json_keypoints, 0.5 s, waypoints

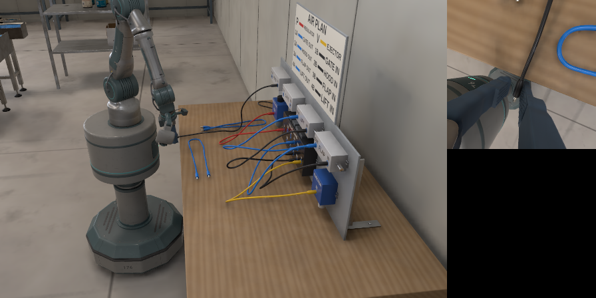R 280 -185 791, 8 25 -97, 15 -96 -23, 21. Base. Camera 487 -1783 1663, 1 87 -50, 100 -1 -1
{"arm": {"points": [270.8, -214.9, 906.7, 277.2, -165.4, 795.7, 283.4, -205.0, 786.0]}, "base": [0.0, 0.0, 0.000]}

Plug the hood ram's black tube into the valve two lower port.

{"arm": {"points": [270.4, -212.7, 907.7, 277.8, -169.4, 795.2, 282.0, -196.5, 788.6]}, "base": [-0.1, 0.2, 0.000]}
